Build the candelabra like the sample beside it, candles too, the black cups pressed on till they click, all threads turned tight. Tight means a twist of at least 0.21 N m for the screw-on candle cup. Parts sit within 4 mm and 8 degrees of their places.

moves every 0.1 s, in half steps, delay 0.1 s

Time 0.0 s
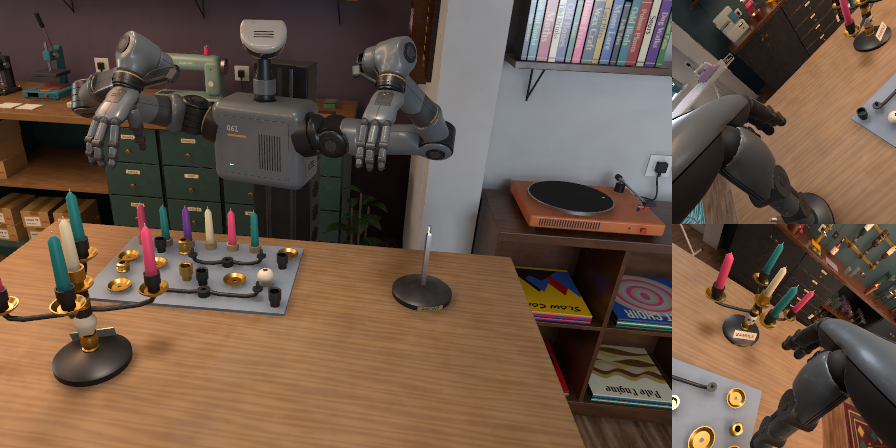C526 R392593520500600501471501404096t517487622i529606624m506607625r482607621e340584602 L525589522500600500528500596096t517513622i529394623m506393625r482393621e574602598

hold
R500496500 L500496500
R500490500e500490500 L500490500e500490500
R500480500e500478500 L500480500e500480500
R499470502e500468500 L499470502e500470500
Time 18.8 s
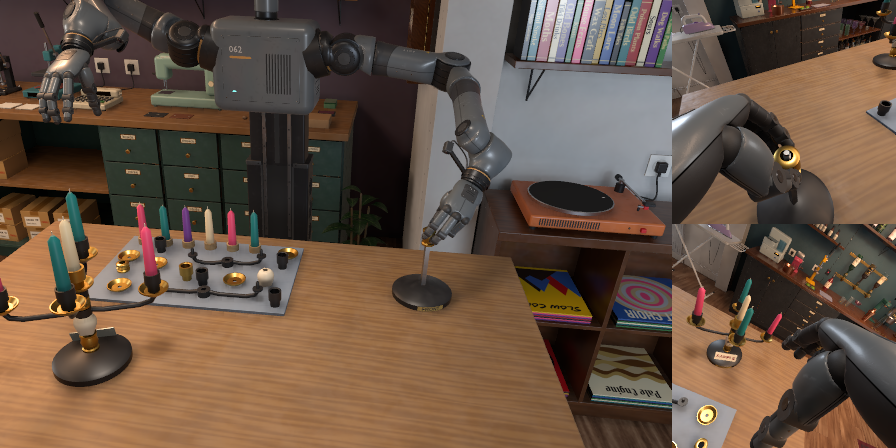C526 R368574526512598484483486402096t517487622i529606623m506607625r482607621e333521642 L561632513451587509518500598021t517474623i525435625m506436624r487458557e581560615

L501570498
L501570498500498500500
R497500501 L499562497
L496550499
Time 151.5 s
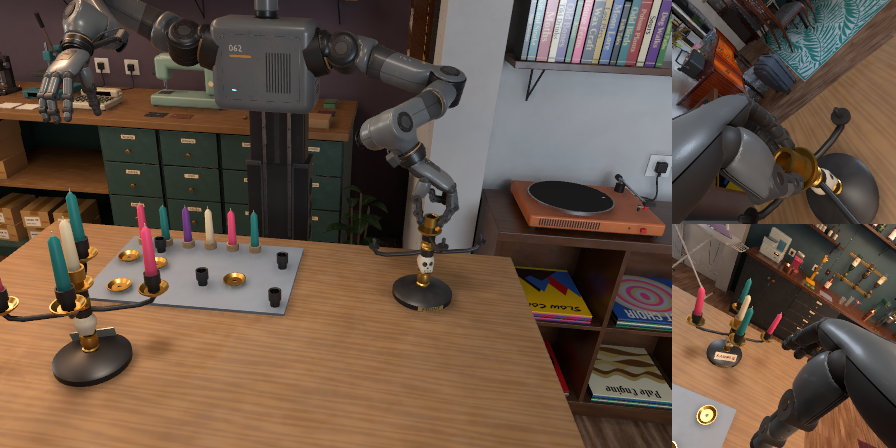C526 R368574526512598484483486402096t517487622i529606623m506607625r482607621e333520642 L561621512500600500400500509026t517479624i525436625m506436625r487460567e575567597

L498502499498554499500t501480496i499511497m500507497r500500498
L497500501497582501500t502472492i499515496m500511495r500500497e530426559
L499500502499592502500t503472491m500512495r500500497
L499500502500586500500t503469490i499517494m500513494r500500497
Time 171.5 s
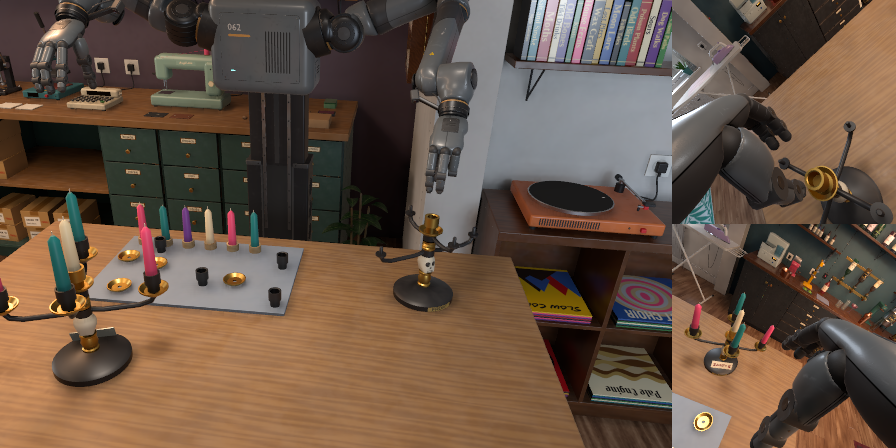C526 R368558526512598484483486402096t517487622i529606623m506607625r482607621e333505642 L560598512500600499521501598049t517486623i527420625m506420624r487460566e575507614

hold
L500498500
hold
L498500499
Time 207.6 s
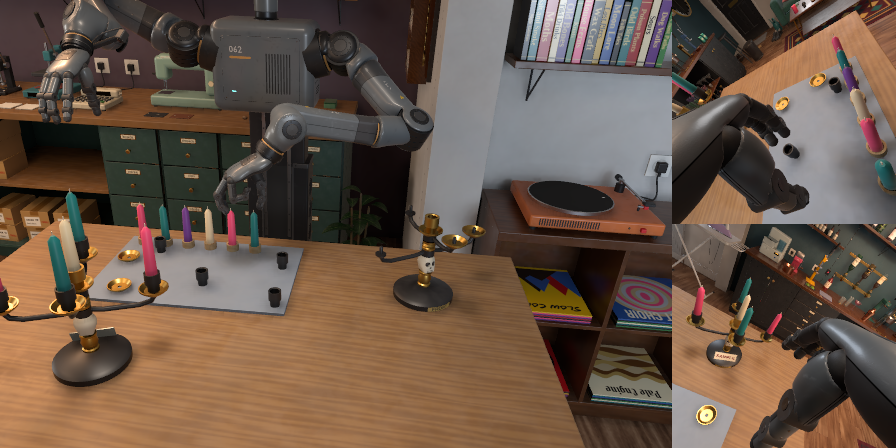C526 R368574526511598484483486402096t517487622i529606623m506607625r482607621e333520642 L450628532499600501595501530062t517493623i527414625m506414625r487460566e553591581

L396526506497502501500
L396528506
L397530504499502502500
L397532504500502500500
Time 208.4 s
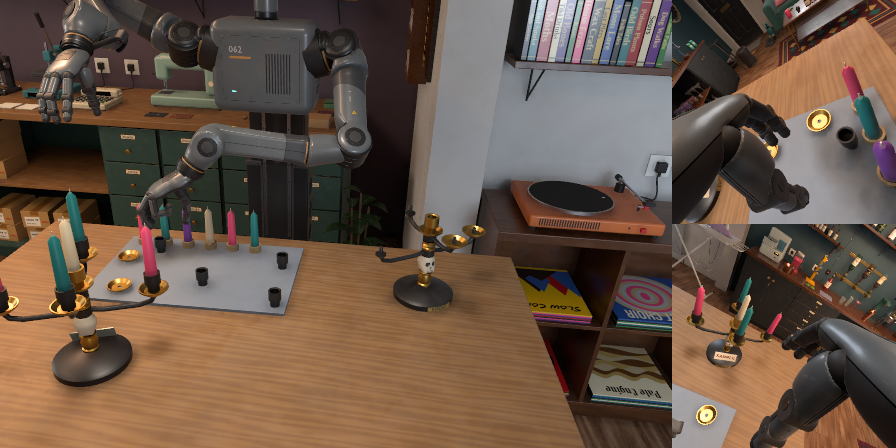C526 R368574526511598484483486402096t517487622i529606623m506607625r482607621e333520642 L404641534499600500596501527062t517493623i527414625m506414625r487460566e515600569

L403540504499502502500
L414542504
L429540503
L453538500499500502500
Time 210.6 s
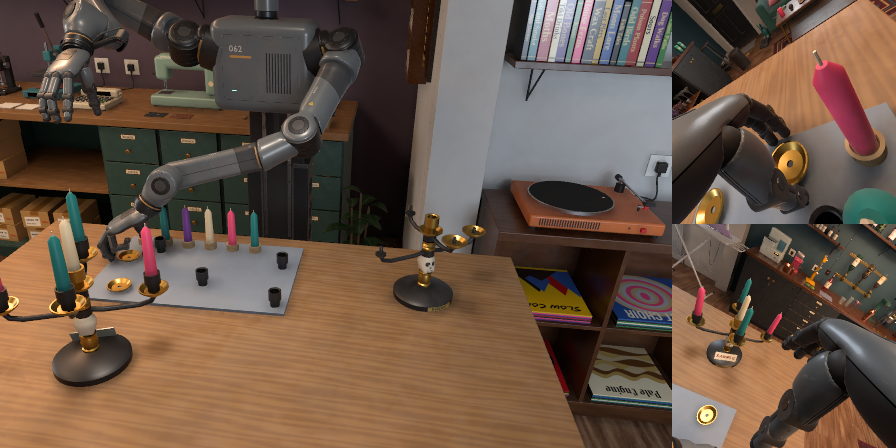C526 R368574526512598484483486402096t517487622i529606623m506607625r482607621e333520642 L378667539498600500597502525063t517493624i527414625m506414625r487460566e484595570

Lt500496500m500505500
Li500505500m500505500
Lt500495500i500505500m500505500
Li500505500m500505500
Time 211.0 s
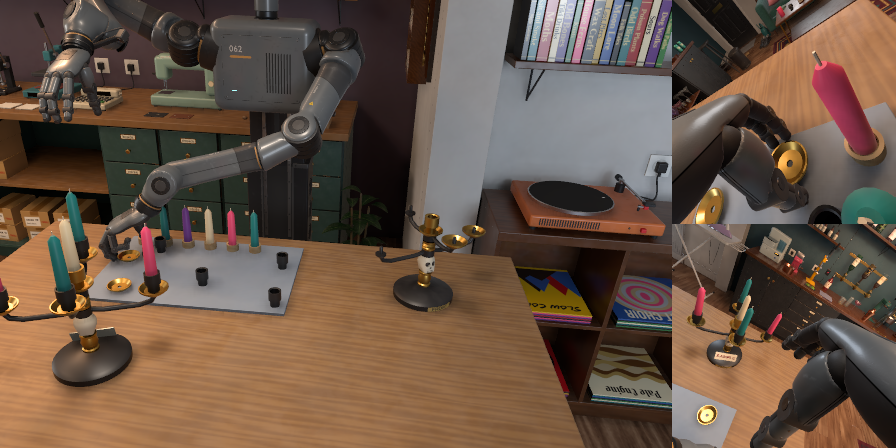C526 R368574526511598484483486402096t517487622i529606623m506607625r482607621e333520642 L378667539499600500597501525057t516493624i527419625m506419625r487460566e484595570

Li500505500m500505500
Li500505500m500505500
Li499505500m500505500
Lt501494500i499505500m500505500
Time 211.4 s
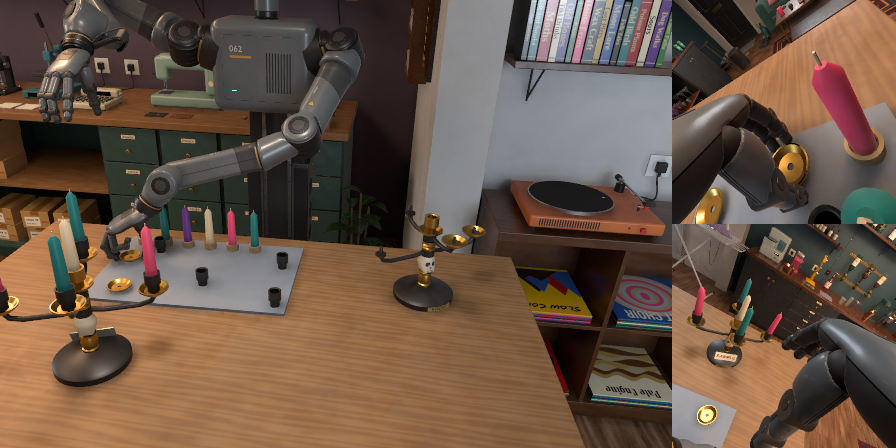C526 R368573526512598484483486402096t517487622i529606623m506607625r482607621e333520642 L378667539499600500597501525050t516492624i526425625m506426625r487460566e484595570

Lt501498500i499506500m500505500
Lt501496500i500501500m500501500
Lt501491500i500502499m500501499r500500498
Lt500490500m500501499r500500497
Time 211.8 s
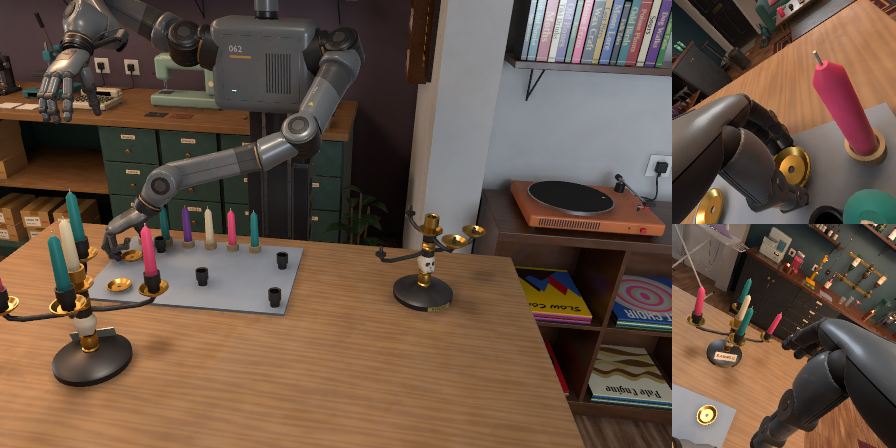C526 R368574526512598484483486402096t517487622i529606623m506607625r482607621e333520642 L378667539499600500597501525047t517493623i526429625m506429625r487460566e484595570

L502502501t500489500i500504499m500503499r500500497
L502488501r500500497e509490486
L505468498r500500497e520478473
L527448490500498500500m500504499r500500497e542478466
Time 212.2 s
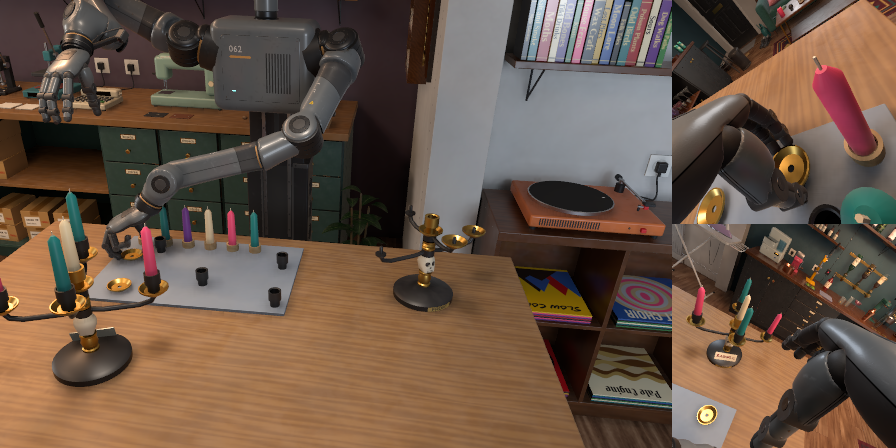C526 R368574526512598484483486402096t517487622i529606623m506607625r482607621e333520642 L378664538498600500597502526046t516491624i526429625m506429625r487459562e486593567

L551440486500496500500r500500497e564484468
L573442479500492500500e583492474
L588448474500490500500r500499498e593500484
L597456471500490500500
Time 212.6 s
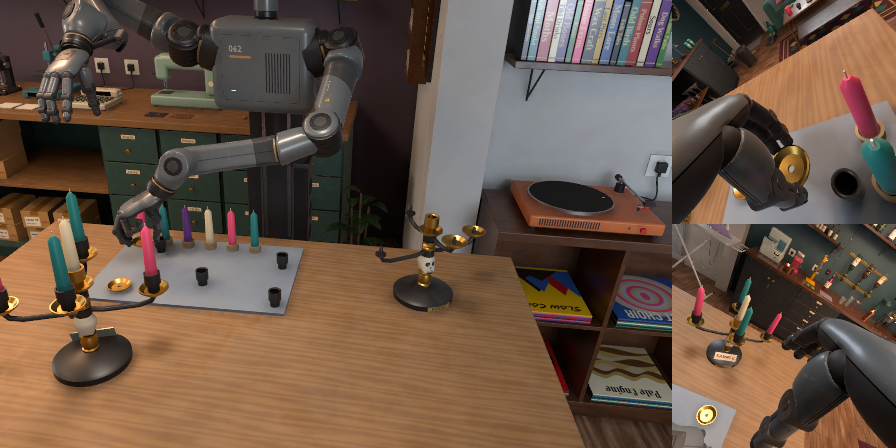C526 R368574526512598484483486402096t517487622i529606623m506607625r482607621e333520642 L390653535498600499595502530046t516491624i526429625m506429625r487459559e497591563

L598462469501490498500
L600466469501490498500r500499499
L599468471501490498500
L602470470501490498500
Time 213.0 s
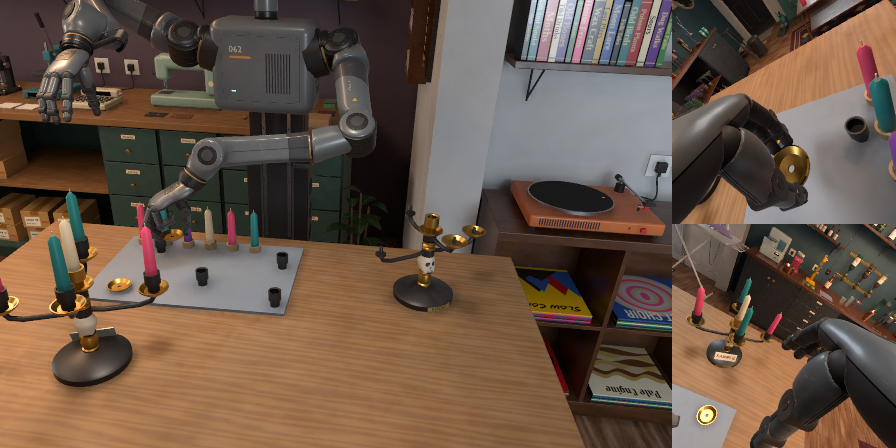C526 R368574526512598484483486402096t517487622i529606623m506607625r482607621e333520642 L413644528499600499593502538046t516491624i526429625m506429625r487458557e523589562

L602470470503488499500
L602472470502488501500
L602474470500488500500e582466520
L602476470501488498500
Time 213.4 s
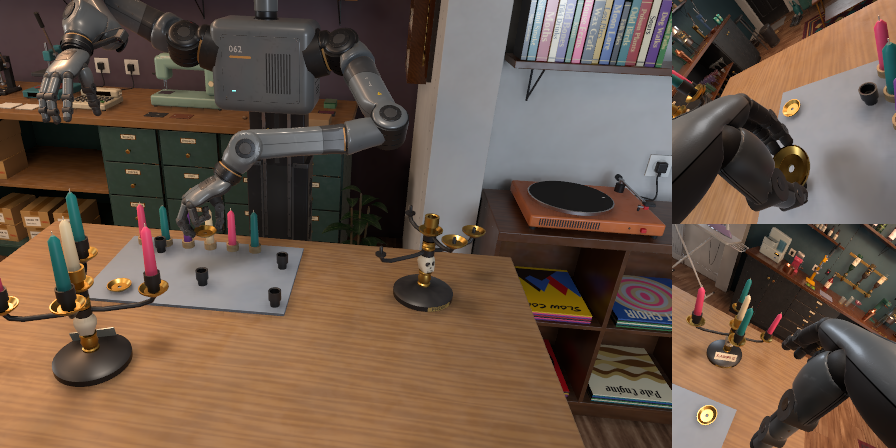C526 R368574526512598484483486402096t517487622i529606623m506607625r482607621e333520642 L433639523498600499589502545046t516491624i526429625m506429625r487458557e537585565

L602476470501488498500
L600478469501488498500
L600478469501488498500
L602478470501488498500
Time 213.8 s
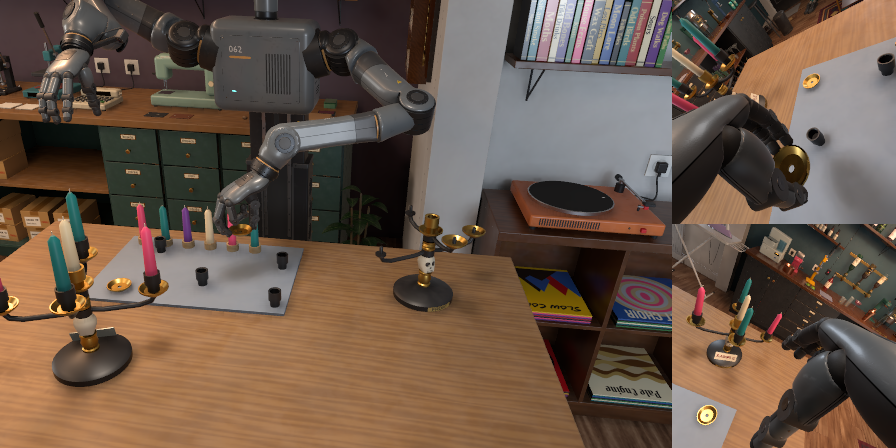C526 R368574526512598484483486402096t517487622i529606623m506607625r482607621e333520642 L455634516499600499585501553046t516491624i526429625m506429625r487458557e553577571

L602480470500488500500
L602480470500488500500
L601482472501488498500e541446534
L602482470501488498500
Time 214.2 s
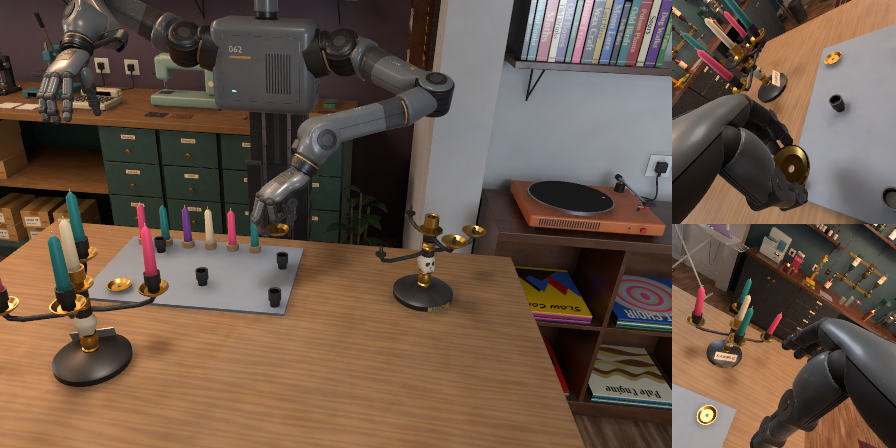C526 R368574526512598484483486402096t517487622i529606623m506607625r482607621e333520642 L477629510499600499580501560046t516491624i526429625m506429625r487458557e564568579

L602482470500488500500
L602484470502488501500
L602484470503488499500
L602486470501490498500
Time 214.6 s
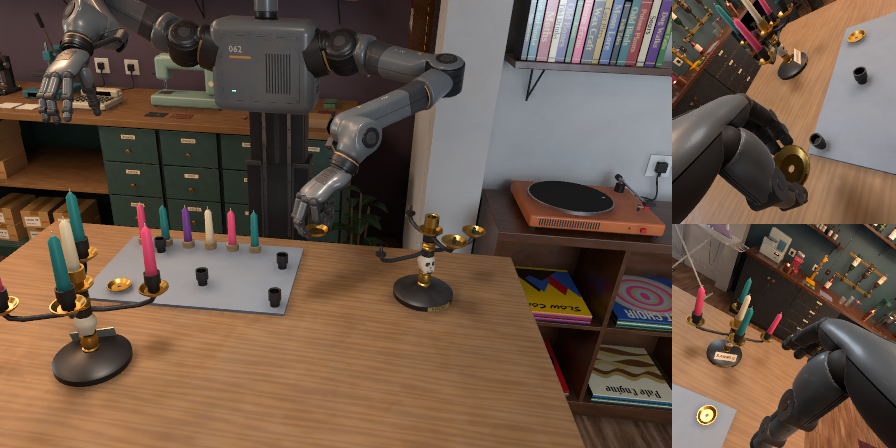C526 R368574526512598484483486402096t517487622i529606623m506607625r482607621e333520642 L499626504499600500574501568046t516491624i526429625m506429625r487458557e571558587

L603488473501490498500
L603490473500490500500
L601492472500490500500
L589498476501492498500
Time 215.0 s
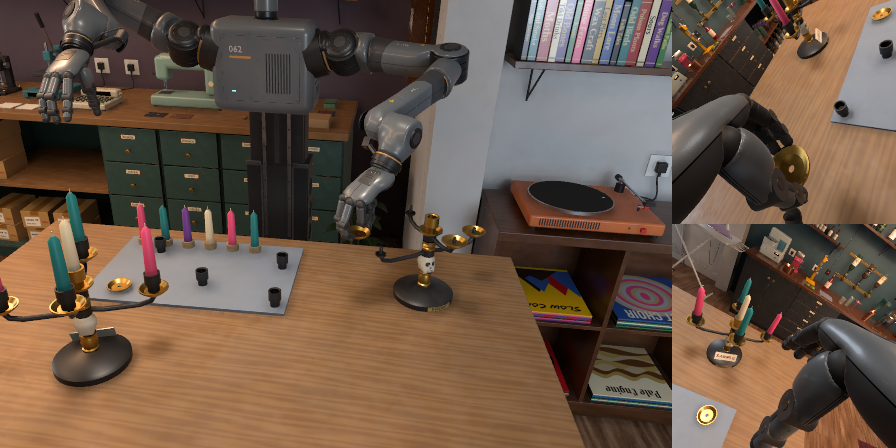C526 R368574526512598484483486402096t517487622i529606623m506607625r482607621e333520642 L522623498499600500568501573046t516491624i526429625m506429625r487458557e575552593

L574504482501492498500
L553514489
L533520497
L513514500500498500500
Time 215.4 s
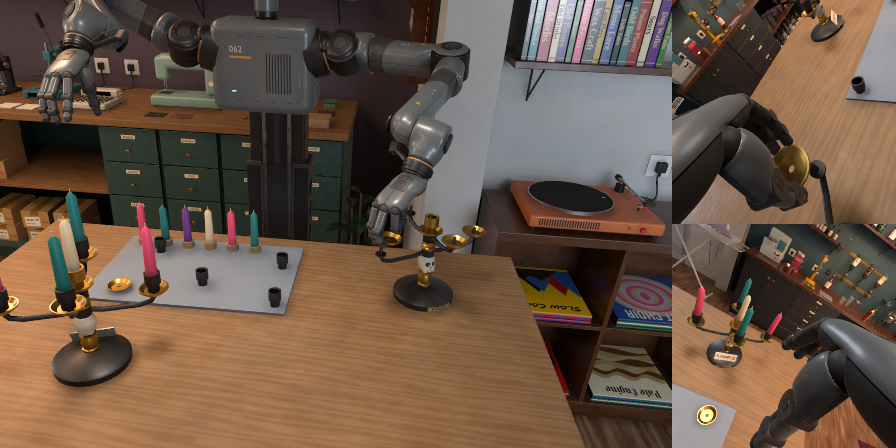C526 R368574526512598484483486402096t517487622i529606623m506607625r482607621e333520642 L537626495500600500565500576046t516491624i526429625m506429625r487458557e575552594

L502504501
hold
hold
hold
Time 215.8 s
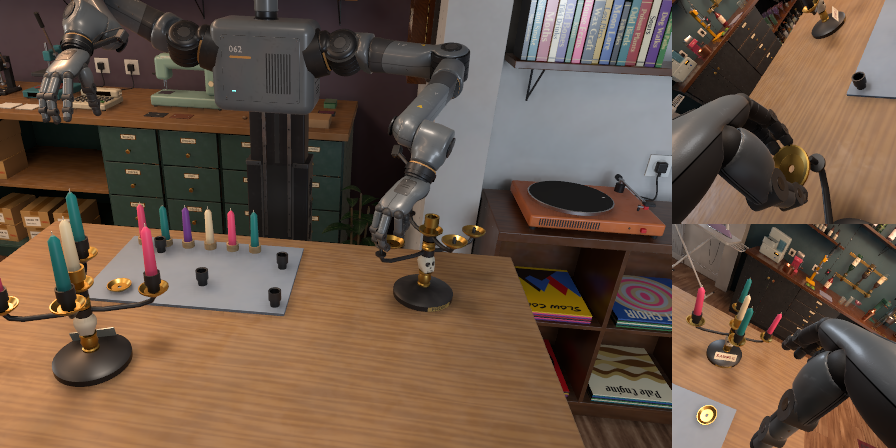C526 R368574526512598484483486402096t517487622i529606623m506607625r482607621e333520642 L537626495500600500564500577046t516491624i526429625m506429625r487458557e575552594

hold
L497500501
L494500504
L492500506
L492500506
L490502505498500499500
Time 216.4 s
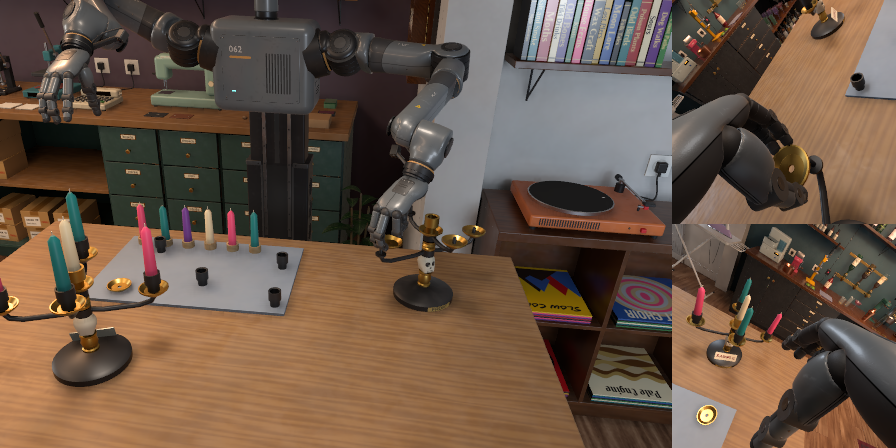C526 R368574526512598484483486402096t517487622i529606623m506607625r482607621e333520642 L536626496500600500564500576046t516491624i526429625m506429625r487458557e575552595

L490502505
L490502505e501494498
L492502506e498492499
L492502506
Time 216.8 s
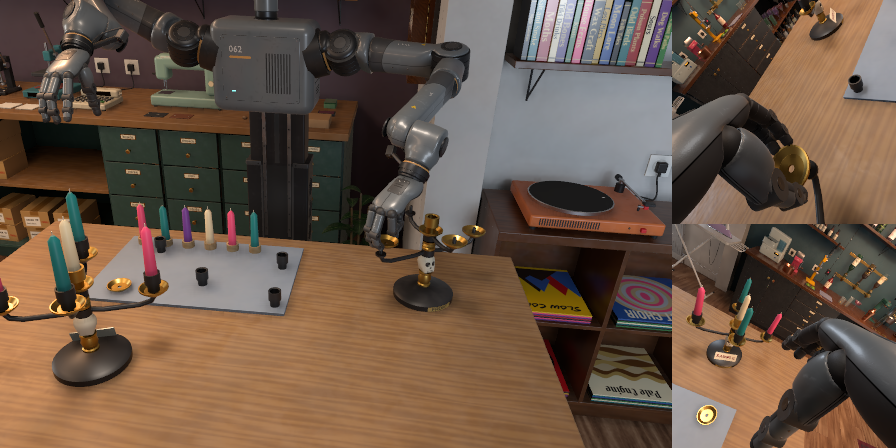C526 R368574526512598484483486402096t517487622i529606623m506607625r482607621e333520642 L534627497500600500564500576046t516491624i526429625m506429625r487458557e576551595

L490504505499500502500
L492506504
L497508503
L497508501
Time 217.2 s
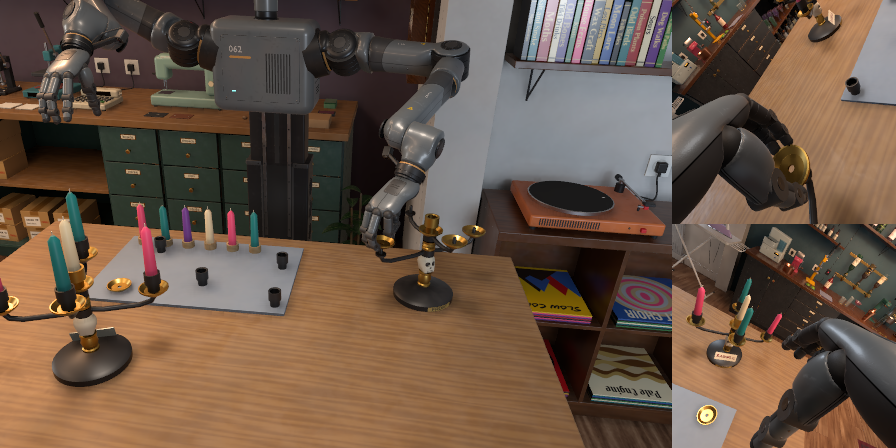C526 R368574526512598484483486402096t517487622i529606623m506607625r482607621e333520642 L532628498499600499564501576046t516491624i526429625m506429625r487458557e576551595

L498508499
L500506500
L500504500
L500498500
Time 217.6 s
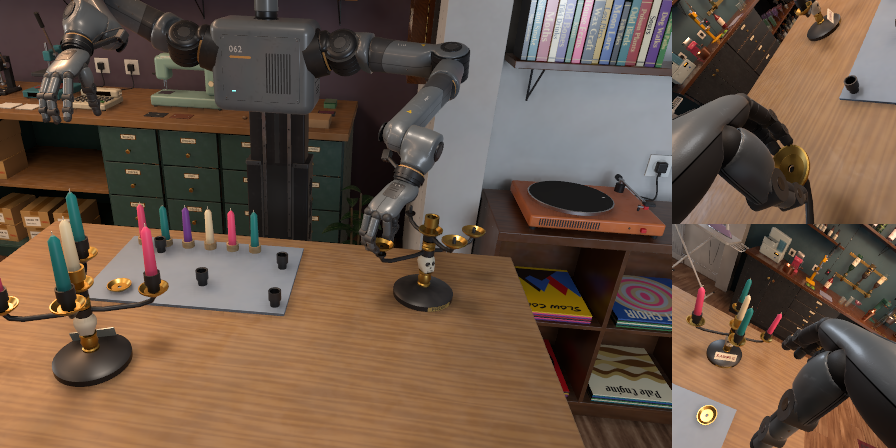C526 R368574526512598484483486402096t517487622i529606623m506607625r482607621e333520642 L532630498499600499564501576045t516491624i526429625m506429625r487458557e576552595

Lt502490500
hold
hold
hold
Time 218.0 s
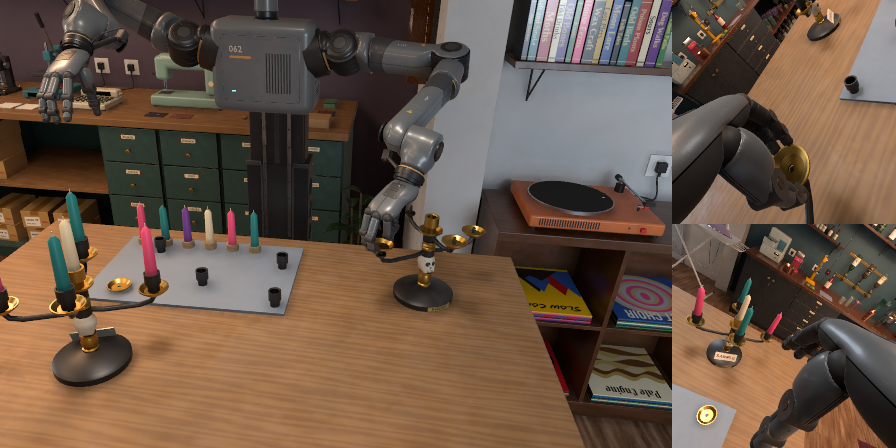C526 R368574526512598484483486402096t517487622i529606623m506607625r482607621e333520642 L532630498499600499564501576045t517491624i526429625m506429625r487458557e576552595

hold
L506488494
L513478488
L519480481t500491499
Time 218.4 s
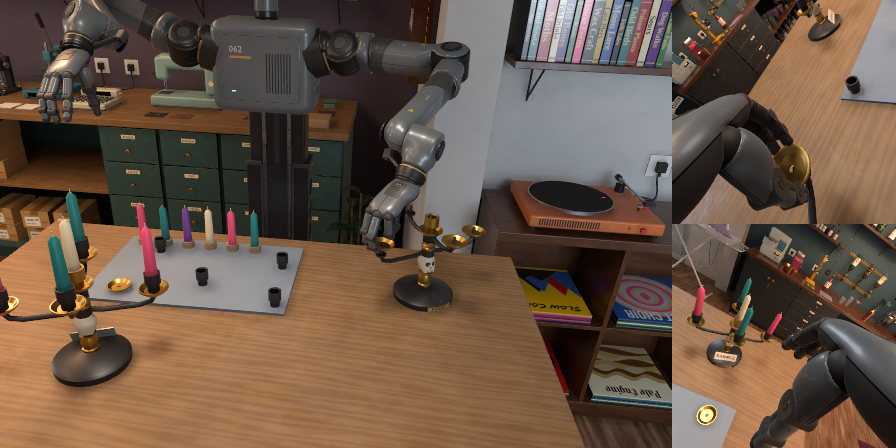C526 R368574526512598484483486402096t517487622i529606623m506607625r482607621e333520642 L533627496499600499564501576045t517491624i526429625m506429625r487458557e575551595

L521490482
L515496488
hold
hold
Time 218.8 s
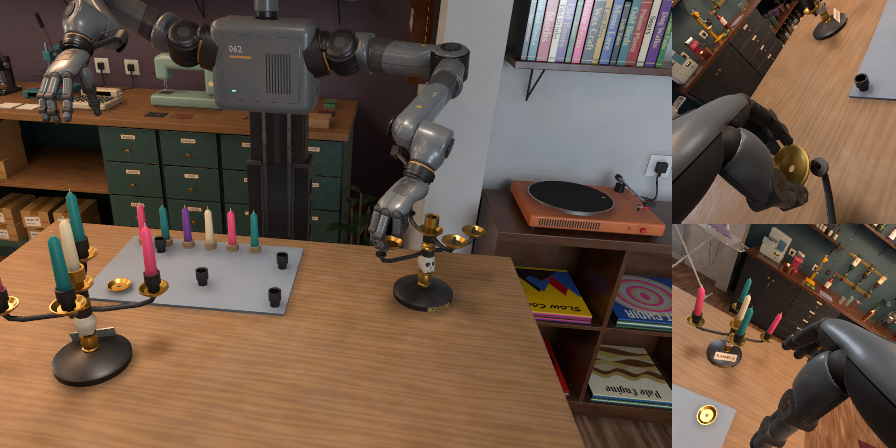C526 R368574526512598484483486402096t517487622i529606623m506607625r482607621e333520642 L536626494499600499564501576045t517491623i526429625m506429625r487458557e575552594

hold
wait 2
L497500503
L494502506
L493502508t499491500
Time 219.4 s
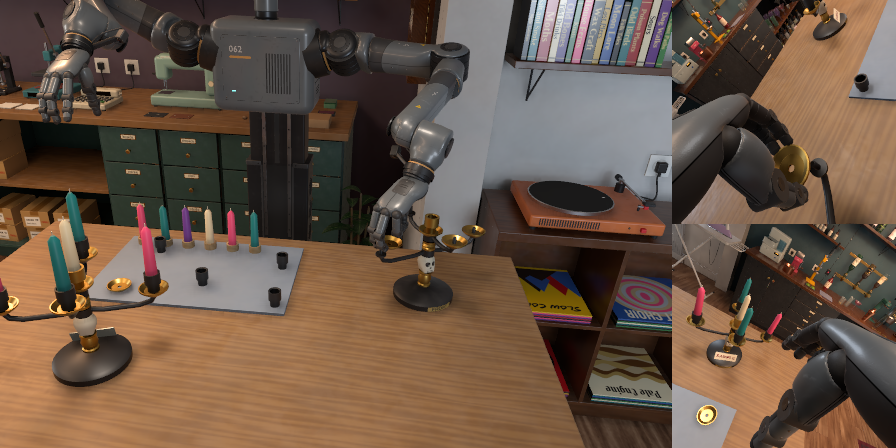C526 R368574526512598484483486402096t517487622i529606623m506607625r482607621e333520642 L536626494499600499564501576045t517491623i526429625m506429625r487458557e575552594

L493502508
L493502508
L491502507
L491502507498500499500
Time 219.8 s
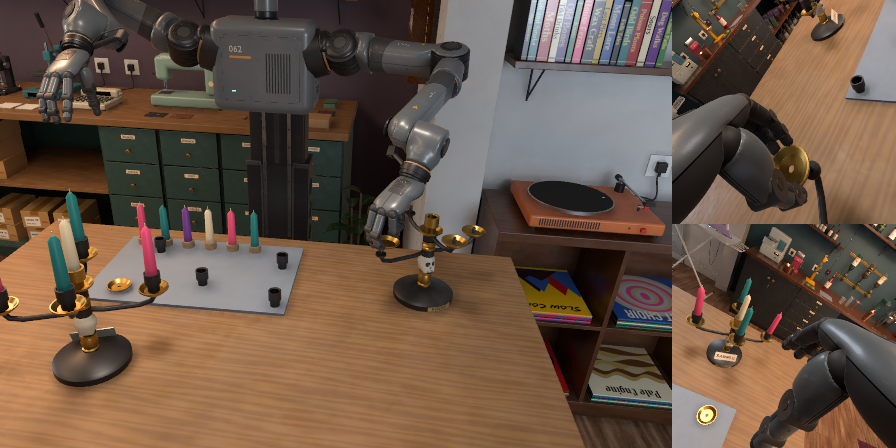C526 R368574526512598484483486402096t517487622i529606623m506607625r482607621e333520642 L534627496499600499564501576045t516491624i526429625m506429625r487458557e575551594

L493502508
L493504508
L494506506
L495508502
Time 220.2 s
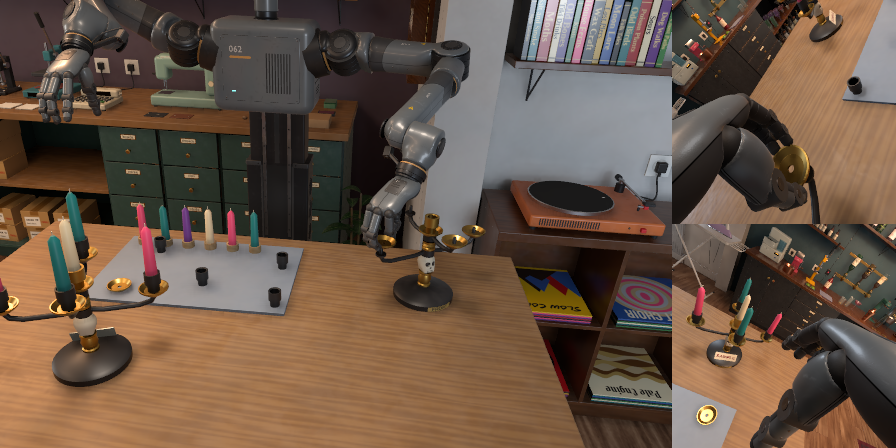C526 R368574526512598484483486402096t517487622i529606623m506607625r482607621e333520642 L532628497500600498564501576045t516491624i526429625m506429625r487458557e576551595

L497510501
L499508502
L500506500
L500506500
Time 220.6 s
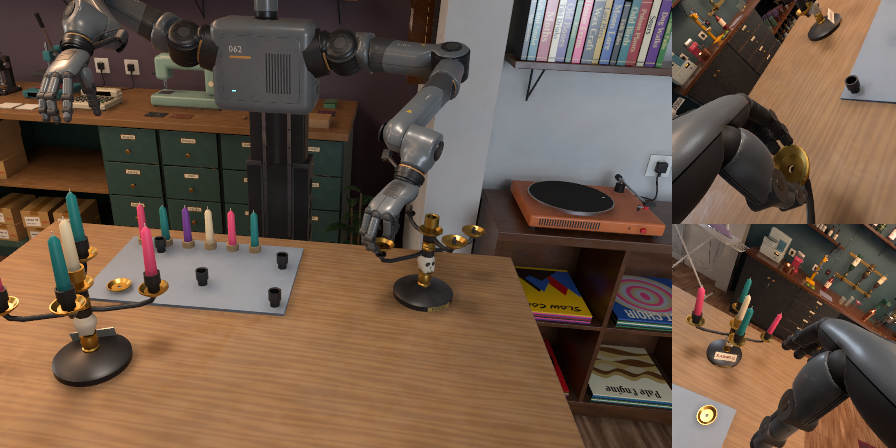C526 R368574526512598484483486402096t517487622i529606623m506607625r482607621e333520642 L532629498500600498565501576045t516491624i526429625m506429625r487458557e576552595

L500506500
L500496500
Lt502490500
hold
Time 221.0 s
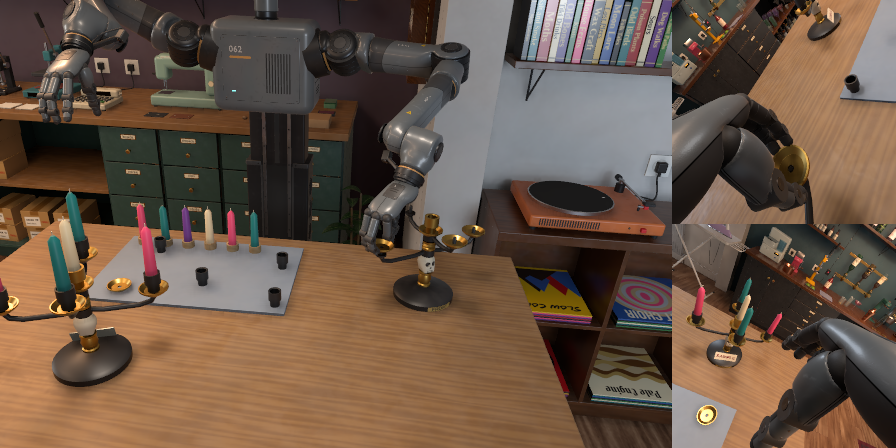C526 R368574526512598484483486402096t517487622i529606623m506607625r482607621e333520642 L532630498500600498565501576045t516491624i526429625m506429625r487458557e576552595

hold
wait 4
L500500500
hold
L500502500
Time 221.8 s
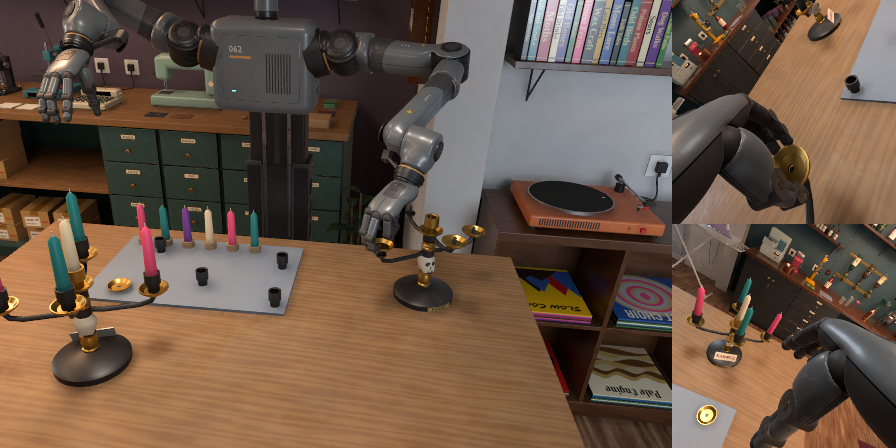C526 R368574526512598484483486402096t517487622i529606623m506607625r482607621e333520642 L532630498500600498565501576045t517491624i526429625m506429625r487458557e576552595

hold
L500502500t500491500
L500502500
L500502500
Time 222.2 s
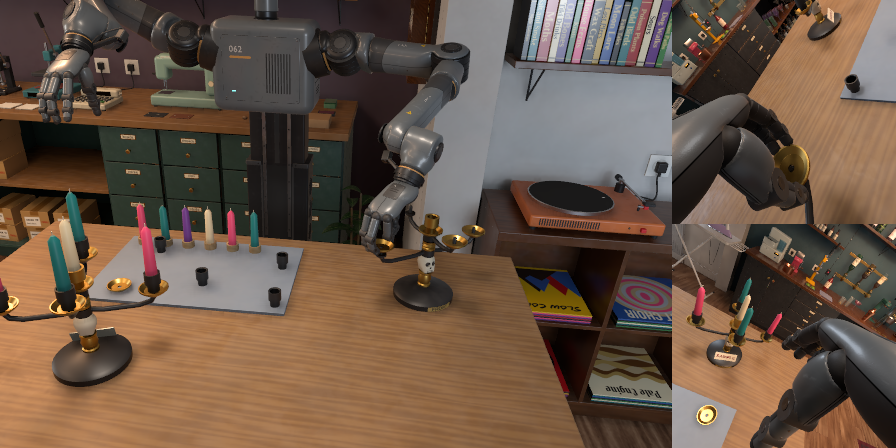C526 R368574526512598484483486402096t517487622i529606623m506607625r482607621e333520642 L532630498500600498565501576045t517491624i526429625m506429625r487458557e576552595

L500502500
L500502500
L500502500
L500502500
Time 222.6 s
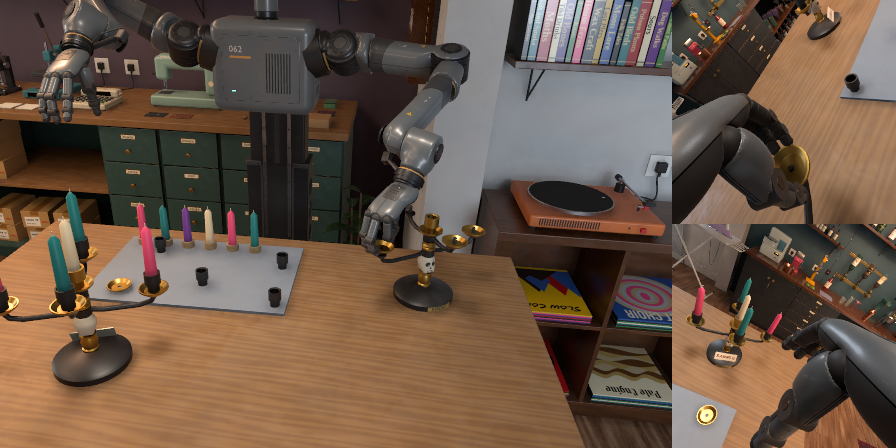C526 R368574526512598484483486402096t517487622i529606623m506607625r482607621e333520642 L532631497500600498565501576045t516491624i526429625m506429625r487458557e576552595

L499502502
L499502502
L500502500
L500502500
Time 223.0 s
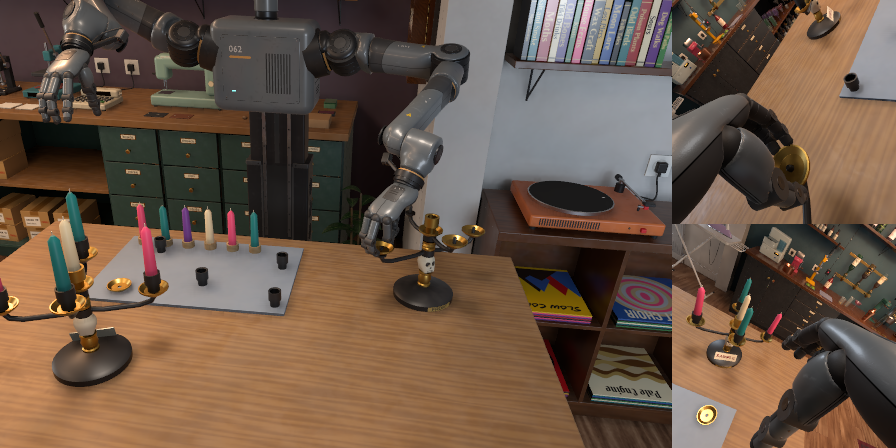C526 R368574526512598484483486402096t517487622i529606623m506607625r482607621e333520642 L532631498500600498565501576045t516491624i526429625m506429625r487458557e576553595

L500502500
L500502500
L500502500
L499502502
